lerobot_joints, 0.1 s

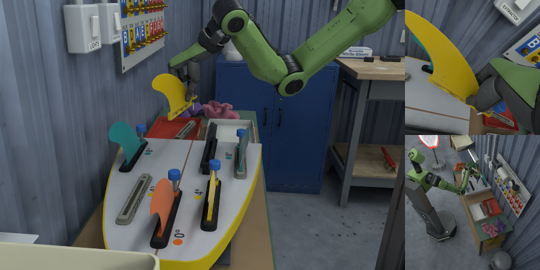R joints 28 32 104 -110 46, 531 -412 252, -2 -3 -100, 56 -83 1, 0, tips 16 39 123, 24 54 126, 6 52 125, -10 43 56. Torso joints 778. Base. Camera 1000 308 485, -55 -75 -36, -81 59 1
{"j1.pos": 28.3, "j2.pos": 31.9, "j3.pos": 104.3, "j4.pos": -109.7, "j5.pos": 45.6, "grip.pos": 0, "thumb_x.pos": 15.7, "thumb_y.pos": 38.7, "thumb_z.pos": 123.2, "index_x.pos": 23.8, "index_y.pos": 54.1, "index_z.pos": 125.8, "middle_x.pos": 6.4, "middle_y.pos": 52.0, "middle_z.pos": 124.6, "ring_x.pos": -10.0, "ring_y.pos": 43.1, "ring_z.pos": 56.0, "t1.pos": 778.0, "forward.pos": 0.0, "left.pos": 0.0, "turn_left.pos": 0.0}

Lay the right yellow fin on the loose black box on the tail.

{"j1.pos": 25.0, "j2.pos": 31.1, "j3.pos": 109.6, "j4.pos": -109.4, "j5.pos": 45.5, "grip.pos": 0, "thumb_x.pos": 23.6, "thumb_y.pos": 82.8, "thumb_z.pos": 94.1, "index_x.pos": 15.9, "index_y.pos": 22.2, "index_z.pos": 105.9, "middle_x.pos": 3.4, "middle_y.pos": 27.8, "middle_z.pos": 107.6, "ring_x.pos": -10.0, "ring_y.pos": 43.2, "ring_z.pos": 56.1, "t1.pos": 778.0, "forward.pos": 0.0, "left.pos": 0.0, "turn_left.pos": 0.0}
